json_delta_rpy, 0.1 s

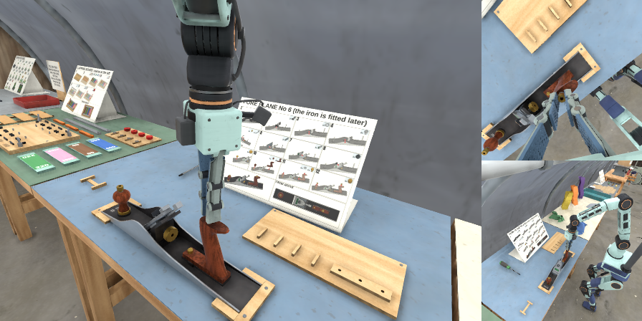R 422 211 159, 0 1 -100, -44 -90 0, 14. Base. Camera 136 -51 423, 75 53 -41, 59 -81 4

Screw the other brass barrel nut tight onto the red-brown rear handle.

{"arm": {"rotation": {"roll": 0.0, "pitch": 0.1, "yaw": -4.3}, "grip": 0.00}}
